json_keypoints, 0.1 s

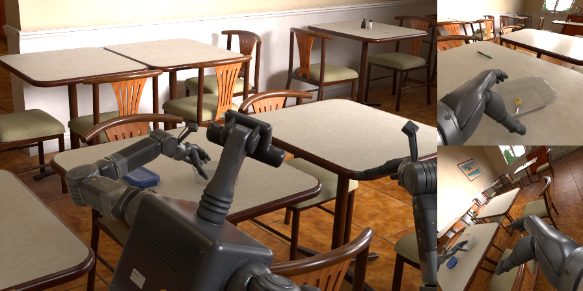R 550 -84 1022, -10 91 -40, 100 9 -5, 96, tips 15 -12 123, 21 106 124, 4 106 125, -13 107 122, -28 104 102. L 570 630 777, 55 -33 -77, -59 -81 -7, 96, tips 15 20 118, 21 -113 119, 4 -114 121, -12 -115 117, -28 -109 99. Camera -527 -943 1559, 55 76 -34, 81 -58 2
{"right": {"points": [561.9, -193.1, 1070.7, 492.4, -89.0, 1025.0, 607.8, -78.9, 1019.7], "thumb": [14.9, -12.0, 123.1], "index": [21.1, 105.6, 124.2], "middle": [3.9, 106.3, 125.3], "ring": [-12.5, 106.7, 121.6], "little": [-28.1, 104.4, 102.2]}, "left": {"points": [503.7, 670.0, 869.3, 535.9, 583.4, 773.3, 604.0, 676.9, 781.7], "thumb": [15.3, 20.5, 118.2], "index": [20.8, -113.4, 119.4], "middle": [4.0, -113.9, 120.7], "ring": [-12.5, -114.6, 116.9], "little": [-27.8, -108.9, 99.1]}}

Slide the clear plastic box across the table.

{"right": {"points": [561.7, -193.3, 1070.9, 492.2, -89.1, 1025.2, 607.7, -79.0, 1020.0]}, "left": {"points": [503.6, 669.3, 859.8, 535.9, 582.7, 763.8, 603.9, 676.2, 772.3], "thumb": [15.3, 25.1, 115.9], "index": [20.8, -112.3, 120.3], "middle": [4.0, -112.5, 121.6], "ring": [-12.6, -114.3, 117.1], "little": [-28.6, -111.2, 97.2]}}
